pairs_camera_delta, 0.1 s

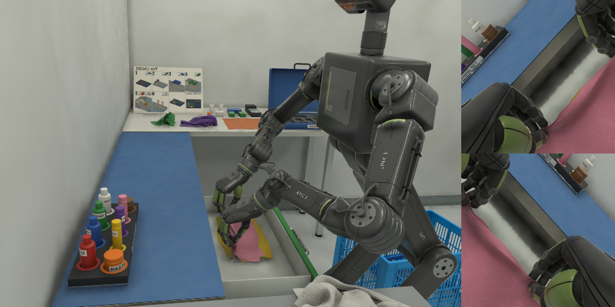R -11 187 1221, -11 95 29, -89 4 -46, 0, tips 16 43 122, 21 57 125, 4 57 124, -13 53 121, -28 55 109. L 7 242 1067, -13 94 33, 98 17 -8, 0, tips 15 -42 123, 20 -56 125, 4 -56 124, -13 -51 122, -28 -53 110. Base. Camera 1321, 5 -95 -32

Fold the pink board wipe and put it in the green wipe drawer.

R: position x=-2 y=+3 z=+0 rotation rx=-0.2 ry=-0.3 rz=+0.9 thumb thumb_x=+0 thumb_y=+2 thumb_z=-1 index index_x=-1 index_y=-3 index_z=-2 middle middle_x=+0 middle_y=+0 middle_z=+0 ring ring_x=+0 ring_y=+0 ring_z=+0 little little_x=+0 little_y=+0 little_z=+0 | L: position x=-4 y=+3 z=+0 rotation rx=-0.3 ry=-0.3 rz=+0.9 thumb thumb_x=+0 thumb_y=-5 thumb_z=-1 index index_x=+0 index_y=+6 index_z=-2 middle middle_x=+0 middle_y=+1 middle_z=+0 ring ring_x=+0 ring_y=+0 ring_z=+0 little little_x=+0 little_y=+0 little_z=+0 | base forward=+0 left=+0 turn_left=+0.0
